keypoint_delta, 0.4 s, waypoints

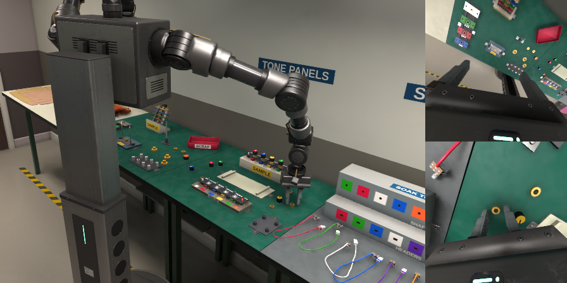R 346 754 1233, 0 100 -1, -100 0 5, 33. L -430 257 1892, 0 100 0, 88 0 -47, 110. Base. Camera 778, 1 38 93, 100 -3 0

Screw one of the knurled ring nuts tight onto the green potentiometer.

R500509500500500500500500500 B500500500
